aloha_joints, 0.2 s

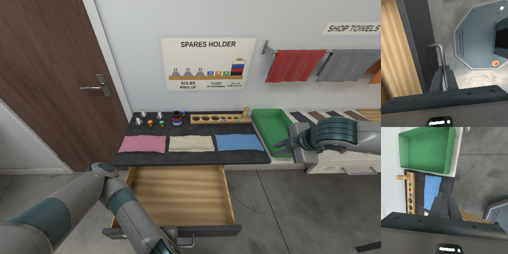R joints 109 73 -121 137 -125 65 -18, 530 -366 950, 50 0 -87, -87 0 -50, 18. L joints 52 15 -121 141 26 -107 42, 245 64 713, 26 0 -97, -97 -3 -26, 12. Torso joints 703. Base. Head 0 42. Camera 138 -2 1435, 74 0 -67, 0 -100 0
[0.914, 0.266, -2.104, 2.468, 0.450, -1.867, 0.739, 0.09, 1.906, 1.277, -2.111, 2.387, -2.178, 1.143, -0.315, 0.14, 0.703, 0.000, 0.000, 0.000, 0.002, 0.734]

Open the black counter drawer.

[0.914, 0.266, -2.103, 2.469, 0.452, -1.868, 0.739, 0.20, 1.906, 1.277, -2.111, 2.387, -2.178, 1.143, -0.314, 0.14, 0.703, 0.000, 0.000, 0.000, 0.001, 0.734]
